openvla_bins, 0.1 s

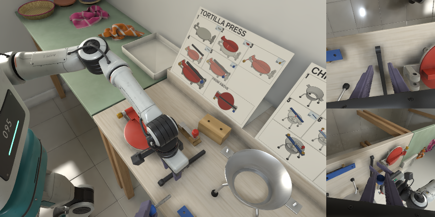R -33 240 531, 10 -20 97, -43 -89 -14, 21. L 31 205 757, 13 59 80, -61 -59 53, 41. Base. Camera 742, 0 -67 -74

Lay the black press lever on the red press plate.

128 128 128 128 128 128 0 128 130 130 128 128 128 81 128 128 128
